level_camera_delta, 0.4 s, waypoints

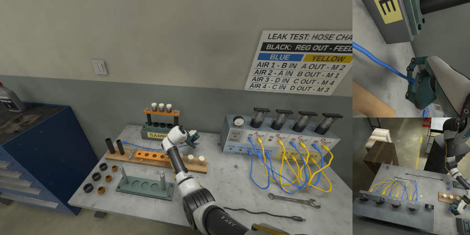R 125 593 567, 60 80 -7, 13 0 99, 1, tips 16 35 105, 28 57 108, 6 46 62, -10 43 55, -22 43 50. Base. Head -22 33. Camera 1499, 0 56 83, 100 -1 0

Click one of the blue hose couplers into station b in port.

R522432483498500493499t505511495i493488492m500500501r500501500l501499500 B500500500
